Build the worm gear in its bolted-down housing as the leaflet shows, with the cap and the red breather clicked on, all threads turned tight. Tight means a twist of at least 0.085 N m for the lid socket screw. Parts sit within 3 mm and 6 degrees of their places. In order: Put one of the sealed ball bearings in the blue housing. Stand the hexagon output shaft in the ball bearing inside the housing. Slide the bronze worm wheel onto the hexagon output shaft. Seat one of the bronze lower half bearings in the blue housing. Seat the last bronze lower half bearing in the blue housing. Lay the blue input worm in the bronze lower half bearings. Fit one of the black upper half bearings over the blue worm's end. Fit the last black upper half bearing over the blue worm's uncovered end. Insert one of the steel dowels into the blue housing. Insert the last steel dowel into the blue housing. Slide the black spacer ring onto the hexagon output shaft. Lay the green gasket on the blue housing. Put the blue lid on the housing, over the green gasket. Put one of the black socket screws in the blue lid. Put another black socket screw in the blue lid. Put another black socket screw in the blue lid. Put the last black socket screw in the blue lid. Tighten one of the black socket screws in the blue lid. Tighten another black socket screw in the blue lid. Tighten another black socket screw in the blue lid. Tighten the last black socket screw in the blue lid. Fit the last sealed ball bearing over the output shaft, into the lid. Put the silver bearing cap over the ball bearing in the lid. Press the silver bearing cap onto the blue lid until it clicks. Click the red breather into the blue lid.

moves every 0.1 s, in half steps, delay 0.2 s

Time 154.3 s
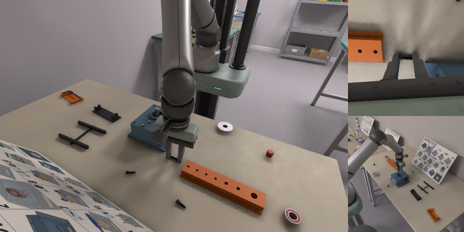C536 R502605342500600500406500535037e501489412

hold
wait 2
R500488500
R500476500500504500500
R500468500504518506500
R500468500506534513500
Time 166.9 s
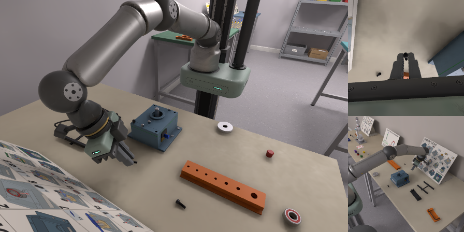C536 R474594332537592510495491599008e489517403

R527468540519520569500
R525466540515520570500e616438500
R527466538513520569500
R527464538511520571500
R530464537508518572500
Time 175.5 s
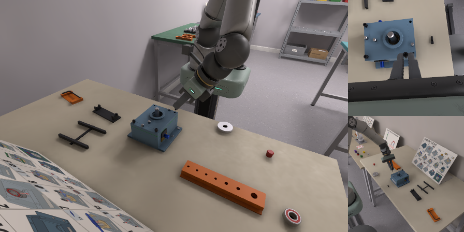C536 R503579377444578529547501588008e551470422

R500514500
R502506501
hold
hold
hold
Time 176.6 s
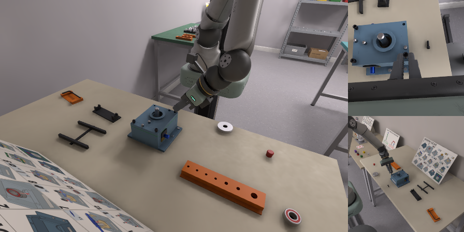C536 R503584378443576531547500588008e552473419

R500508500
R500508500
hold
hold
R500500500
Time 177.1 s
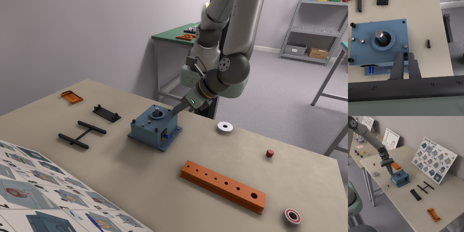C536 R503587378443576531547500588008e552474417

hold
R500500500500500500510
R500500500500500500508
hold
hold
hold
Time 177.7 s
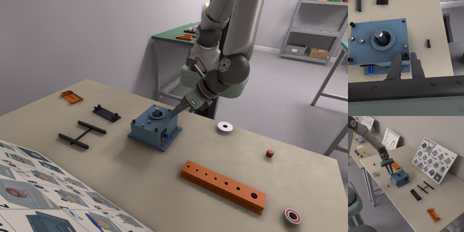C536 R503587378443576531547500588016e552474417

hold
R500486500
R500472500500498500500
R499460504509486497500
R498454508521474492500
R498470512533464488500
R498494514543454484500
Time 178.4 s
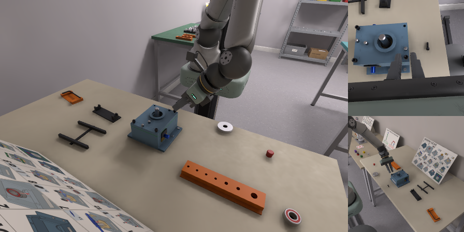C536 R503581379442576530543497590016e552471421

R497506516548450482500
R496506518548450482503
R499506516548452482500
R499506516548452482500
R497506516549452480500
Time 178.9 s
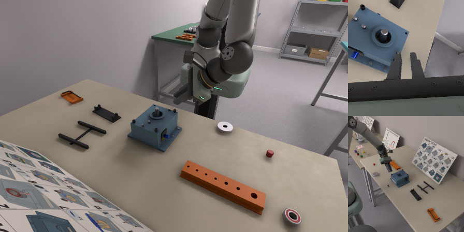C536 R502578383439571534494453588019e547469422

R497506516549452478500
R497506516549454478500
R497506516549454478500
R497506516551454479500
R499506516551456479500
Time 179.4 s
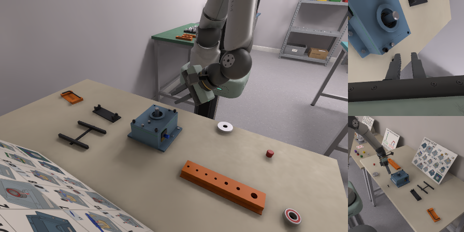C536 R502580388436567538450426544019e544470421

R497504516549458478500
R497504516550458476503
R499506516552458477500
R499506515552458477500
R497506516552458475500
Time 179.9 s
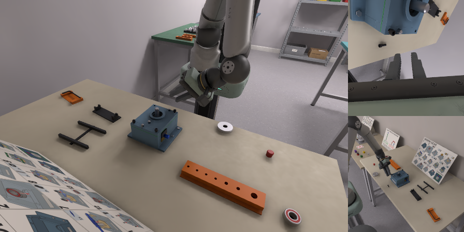C536 R501581392433561541428433481022e540471419

R497506516554460476500
R497506516554462476500
R498510514552462475500
R498528514545468477500
R499546510537474483500
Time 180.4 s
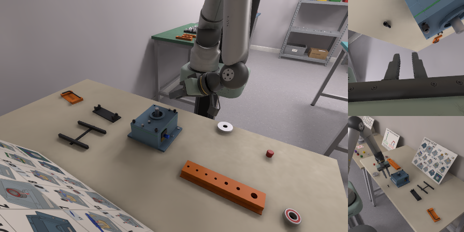C536 R500583396430556544433470432022e538473417

R500544506522484490500
R501534503508496496500
R500522500
R500514500
R500506500
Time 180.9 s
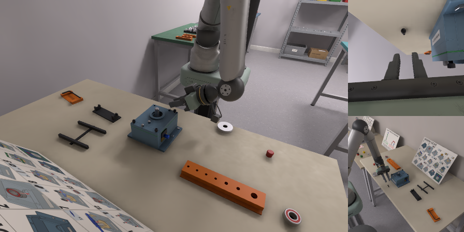C536 R500593398429553546446500416022e536480410

hold
hold
R500500500
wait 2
R500510500
R501520503
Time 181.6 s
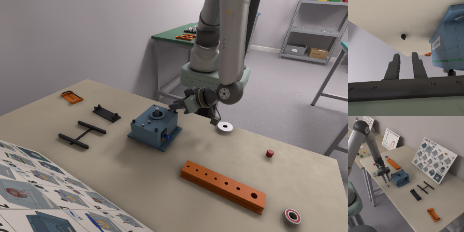C536 R500594398429553546446500416022e535481409

R501530503
R499534502500502500500
R500530500e492524480
R500520500
R500510500
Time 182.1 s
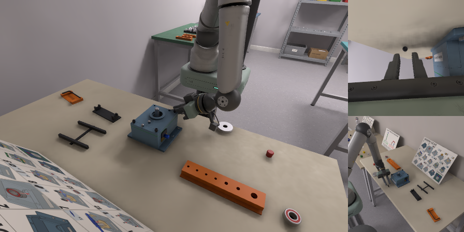C536 R500602399429553547445500416022e535487404

hold
hold
R500500500500500500477
hold
hold
hold
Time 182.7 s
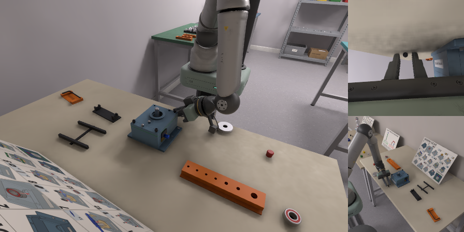C536 R500603399429553547445500416017e535488403

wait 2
R500486500
R500470500498500499500
R496448501494500494500
R490432497487502483500
R481436494473504468500
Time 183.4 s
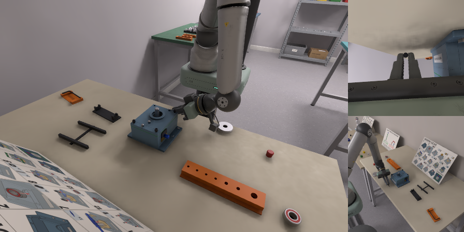C536 R500600399429553546445500416008e535485405

R472454489460504453500
R469470486457504446500
R471480484455506445500
R474482483457506446500
R473480485459506445500
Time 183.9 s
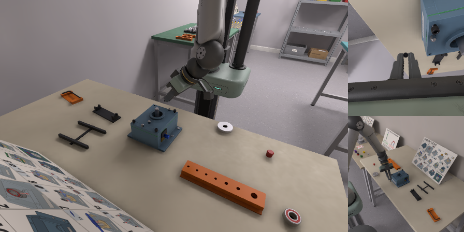C536 R494586396454584528442496419008e525463433

R474478483459506445500e459486569
R474476483459506445500e458496552
R474482483459506445500e441506538
R474488483461506445500
R483504486473504462500
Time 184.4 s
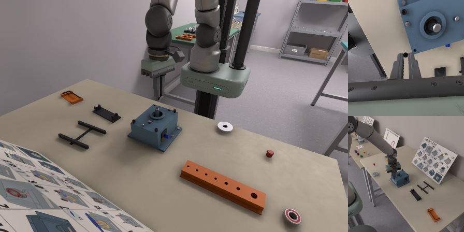C536 R487580392504600492435496424008e514457454

R494520492487502483500
R501524496
R502518501
R501510503501500498500
hold
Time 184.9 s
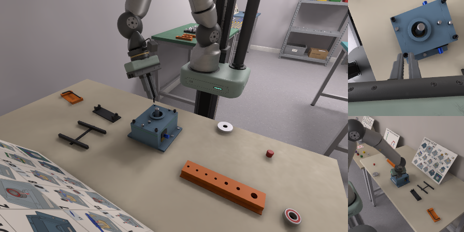C536 R483582389530591471432499427008e499462457

R500500500
hold
hold
R500504500
R501510498502500501500
R501510498
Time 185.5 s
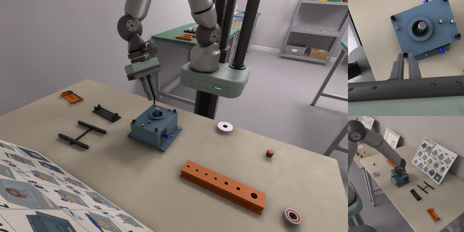C536 R483583389531591471432500427008e498462457

R500508500
R500510500
R500512500
R502510501
R502508501
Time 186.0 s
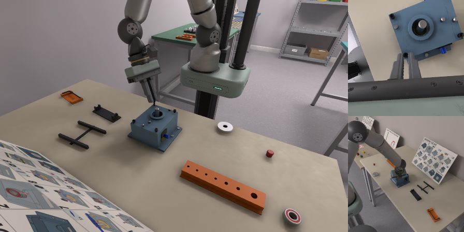C536 R483586389531591472432501427008e496464456

R500506500
hold
hold
hold
R500500500500500500510
R500500500500500500508
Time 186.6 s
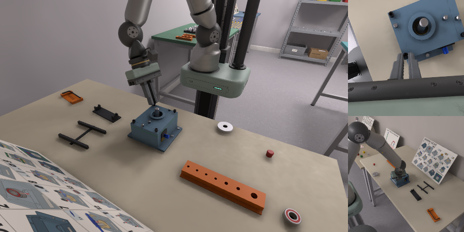C536 R483587389531591472432500427008e495464455

hold
hold
hold
hold
R500486500
R503472499499500502500
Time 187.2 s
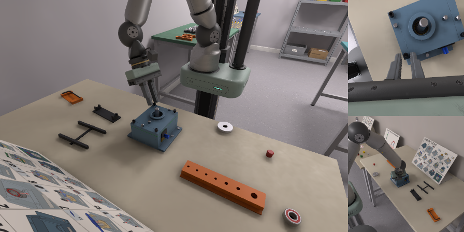C536 R483587389531591472432501427016e495464455

R513454494504496508500
R526446483510490516500
R552466471519480527500
R572492460526472538500
R570508460526474538500
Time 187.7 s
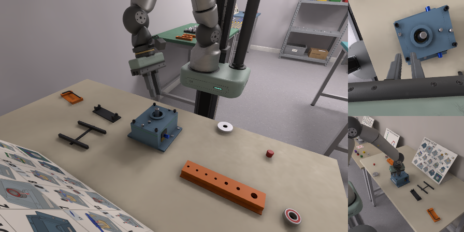C536 R487577387523595478436498423016e505459456

R557516468524478531500
R531524483515486518500
R513528492
R503522499
R500516500500500500500
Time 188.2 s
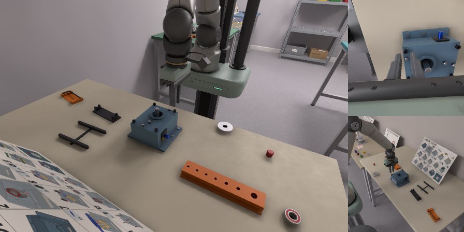C536 R502582379500600500453500412016e517460442

hold
hold
R500500500
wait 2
R494508504500500500497
R489518507
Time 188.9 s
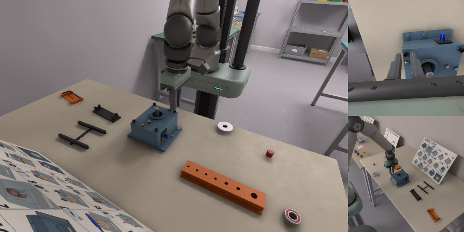C536 R502584379500600500453500412016e517461441

R492522506
R495520503
R497512497
R497504491
R504500489
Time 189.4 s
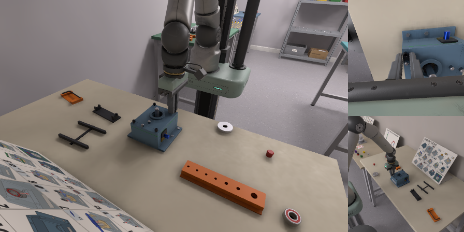C536 R500588380500600500453500412013e515462439

R513500487499500502500
R518500483
R518498485
R516498497
R511498510
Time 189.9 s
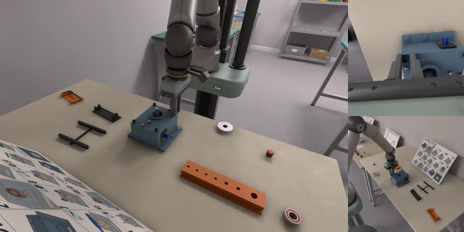C536 R503589378499600501453501412014e515463437

R499500515
R487500513
R482500515
R482500515
R484500503
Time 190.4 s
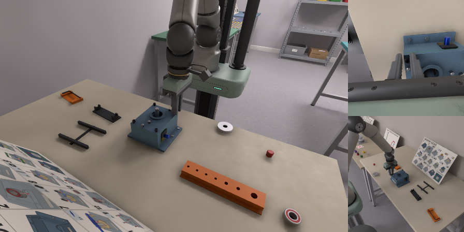C536 R503588379499600499453499412014e516462439

R489500490
R501500485
R513500487
R518500485
R518500485
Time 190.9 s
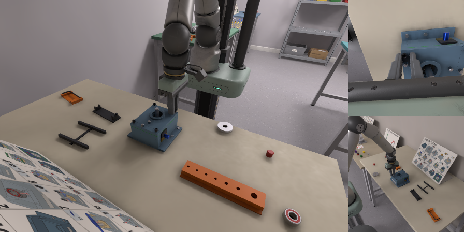C536 R501588379499600501453500412014e515463438

R516500497
R511500510
R499500515
R487500513
R482500515
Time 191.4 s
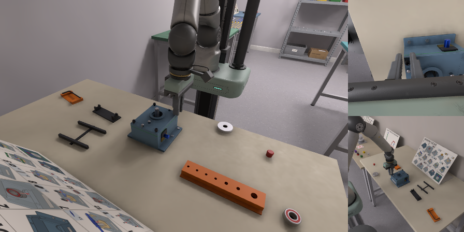C536 R504588378499600499453499412014e516462438

R482500515
R484500503
R489500490
R501500485
R513500487
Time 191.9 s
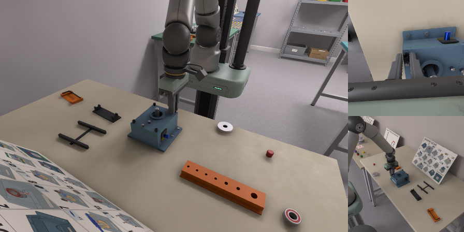C536 R500588379499600500453500412014e514463438

R518500485
R518500485
R516498497
R510498509
R499500515
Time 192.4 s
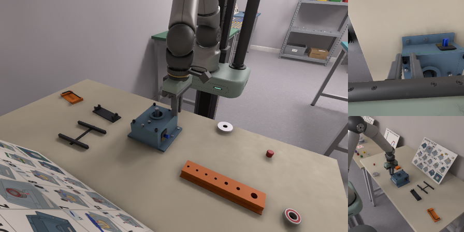C536 R504589377499600501453500412014e516463437

R489500513
R482500515
R481500515
R484500503
R490500491
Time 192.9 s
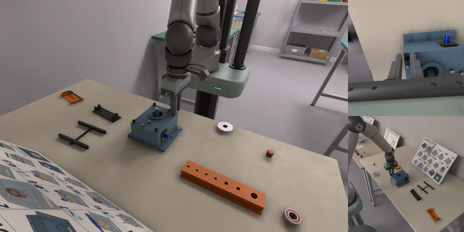C536 R502588380499600499453499412014e516462439

R501500485
R511502487
R516500484
R518500485
R516500497
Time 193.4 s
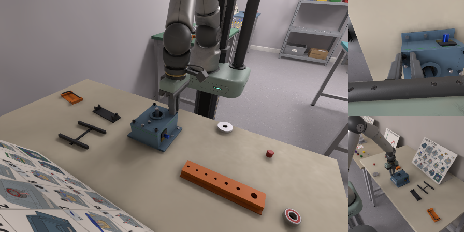C536 R502588378499600501453501412014e515463437

R511500510
R499500515
R487500513
R482500515
R482500515
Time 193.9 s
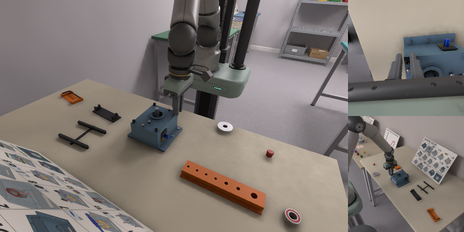C536 R503588379499600499453499412014e516462439

R484500503
R489500490
R501500485
R513500487
R518500485
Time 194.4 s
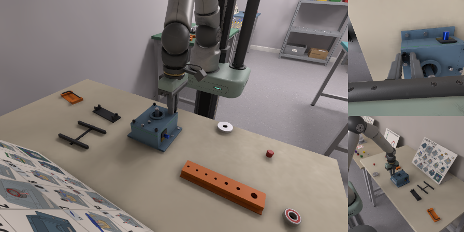C536 R500588379500600500453500412014e514463438

R518500485
R516500497
R510500509
R499500515
R489500513
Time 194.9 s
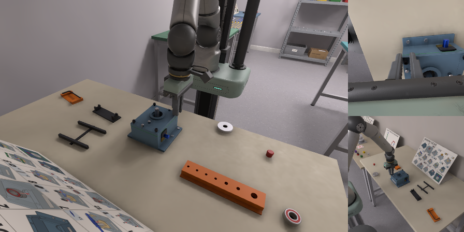C536 R504588378499600500453500412013e516463437

R484500516
R482500515
R484500503
R488500492
R501500485
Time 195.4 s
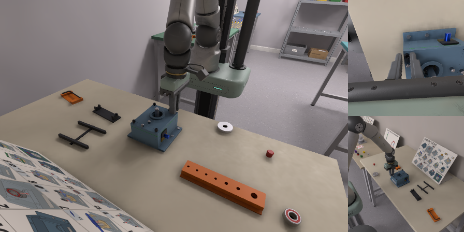C536 R501588380499600499453499412013e515462439

R513500487
R518500485
R518500485
R516500497
R510500509
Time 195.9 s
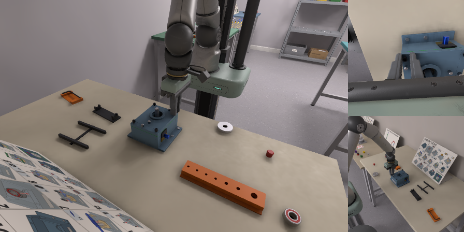C536 R503588378499600501453500412014e515463437

R499500515
R489500513
R482500515
R480500515
R484500503
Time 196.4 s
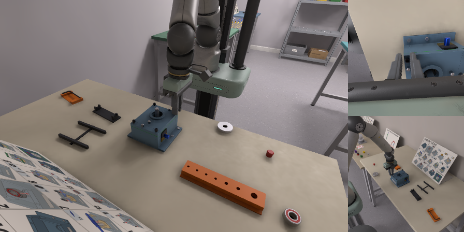C536 R502588379499600499453499412014e516462439

R488500492
R501500485
R511500487
R510500489
hold
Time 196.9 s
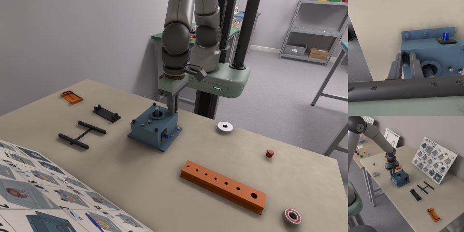C536 R501588379499600501453500412014e514463438

hold
R500500494
R501500492
R508500490
R514500488
R516500497
R512500508
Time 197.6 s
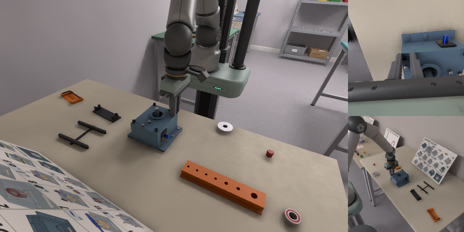C536 R503588378499600501453501412014e515463437

R499500515
R489500513
R484500516
R482500515
R482500505
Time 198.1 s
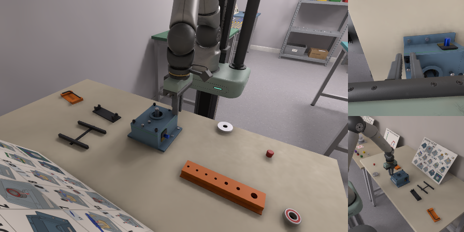C536 R503588379499600499453499412014e516462439

R488500492
R501500485
R513500487
R511500493
R506500500
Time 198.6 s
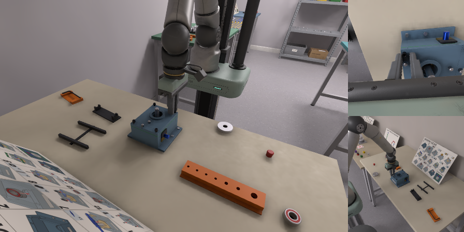C536 R501588379499600500453500412014e515463438

R503500503
hold
hold
hold
R500492500
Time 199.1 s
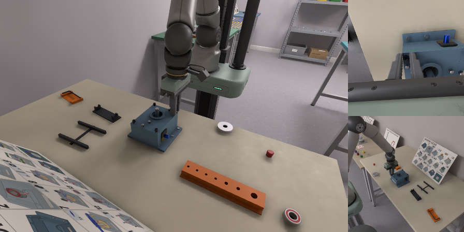C536 R502588379499600500453500412013e515463438

R500488500
R500498500
R500510500500500500486
hold
hold
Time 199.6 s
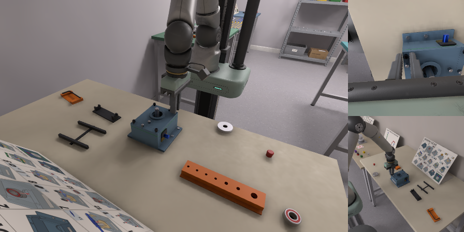C536 R502588379499600500453500412008e515462439

hold
R500504500500502500500
R500504500500516500500
R500504500500534500500
R500504500500560500500
R500504500500584500500
R500504500500598500500
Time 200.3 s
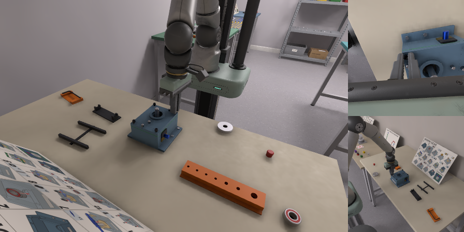C536 R502588379499600500437500422008e517462438

R500504500500604500500
R500504500500604500500
R500504500500604500500
R500504500499604502500
R500504500499606502500
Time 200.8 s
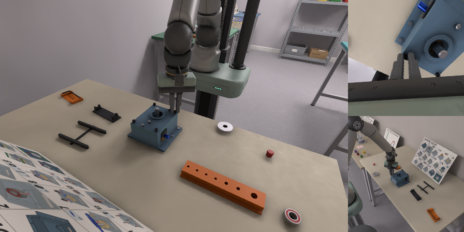C536 R502588379500600500400500494008e522462436

R500504500500606500500
R500504500500606500500
R500504500499606502500
R502502501499604502500
R502502501500600500500
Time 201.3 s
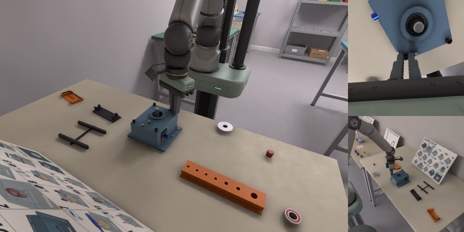C536 R502588379499600500449499586008e530463433

R500502500498594499500
R500502500500572500500
R500502500500546500500
R500502500500524500500
hold
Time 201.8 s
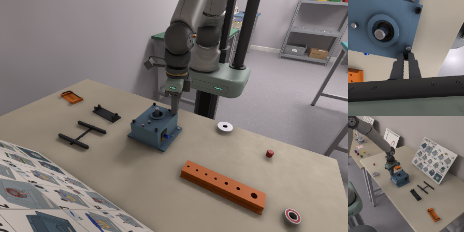C536 R502588379500600500523500597009e535463431

hold
R500502500500500500510
R500502500500500500504
hold
hold
